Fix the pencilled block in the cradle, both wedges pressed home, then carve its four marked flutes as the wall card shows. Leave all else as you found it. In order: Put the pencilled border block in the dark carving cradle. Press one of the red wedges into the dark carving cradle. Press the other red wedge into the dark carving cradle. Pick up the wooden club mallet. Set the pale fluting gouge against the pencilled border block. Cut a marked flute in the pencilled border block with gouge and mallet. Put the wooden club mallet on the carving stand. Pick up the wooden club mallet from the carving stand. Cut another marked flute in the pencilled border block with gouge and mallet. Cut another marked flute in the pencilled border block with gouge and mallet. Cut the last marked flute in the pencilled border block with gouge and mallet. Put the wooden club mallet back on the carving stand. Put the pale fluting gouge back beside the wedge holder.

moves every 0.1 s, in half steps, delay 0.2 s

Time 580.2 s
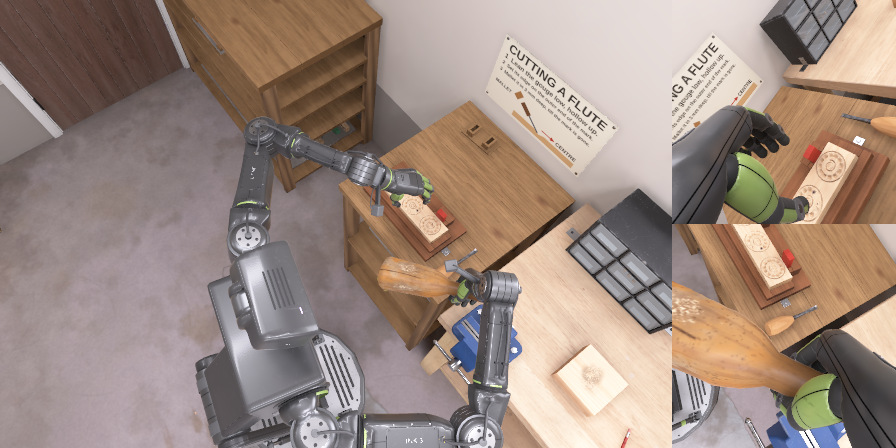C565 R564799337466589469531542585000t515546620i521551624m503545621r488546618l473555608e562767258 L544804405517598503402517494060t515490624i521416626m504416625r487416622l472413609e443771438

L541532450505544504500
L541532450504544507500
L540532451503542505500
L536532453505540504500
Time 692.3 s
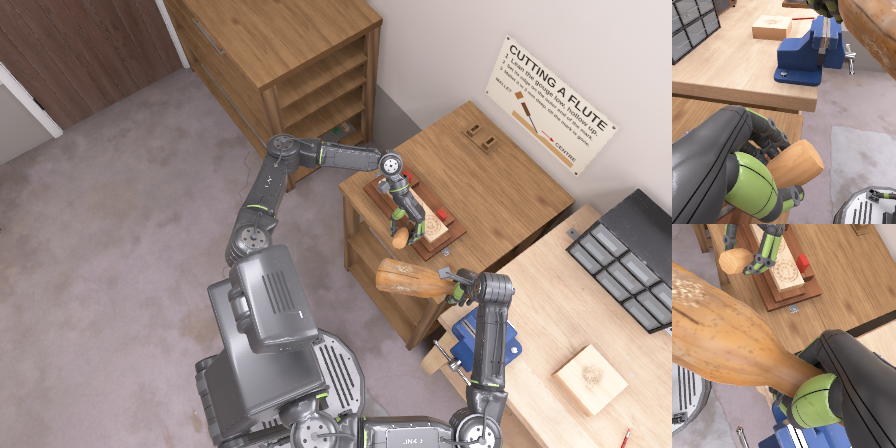C565 R564806339473591468521538590000t515546621i522551626m505543622r487547622l473546608e562769259 L539828391474581448410499544032t514478624i521431625m504432625r488436622l473434609e455784434

hold
hold
hold
L497496495
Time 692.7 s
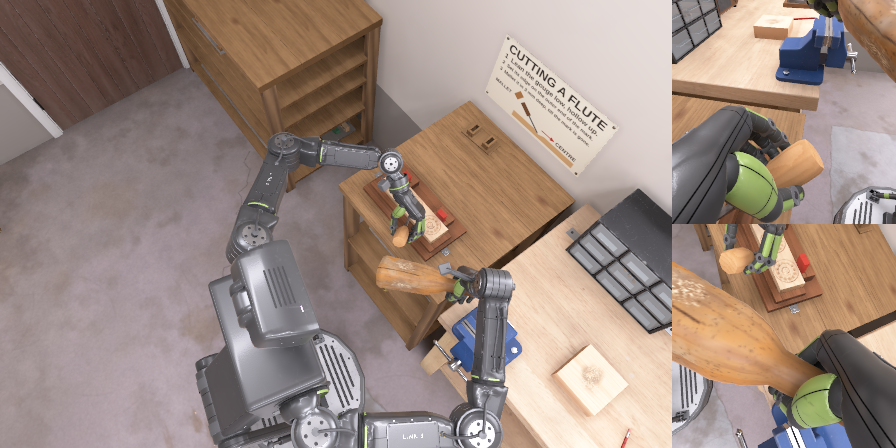C565 R564806340473590466521539590000t515546621i522549625m505543622r487547622l473546608e562768260 L539829392474581448410499544032t514478624i521431625m504432625r488436622l473434609e455784435

hold
hold
hold
hold
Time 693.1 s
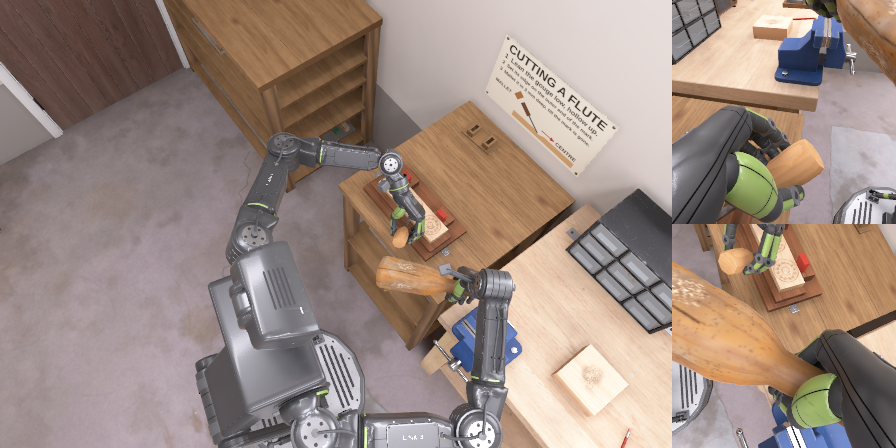C565 R564806340473590467521539590000t515546621i522549625m505543622r487547622l473546608e562768260 L539828391474581448410499544032t514478624i521431625m504432625r488436622l473434609e455784434

L494492497
L489490501
L489494501
L493502499
hold
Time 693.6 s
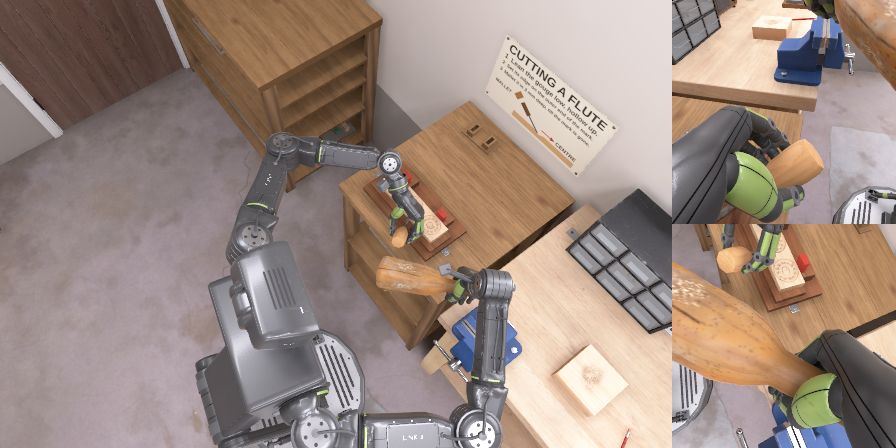C565 R564806340473590467521539590000t515546621i522549625m505543622r487547622l473546608e562768260 L538828391474581448410499544032t514478624i522431625m504432625r488436622l473434609e454784435

hold
hold
Rt508539474i495468480
L499498498
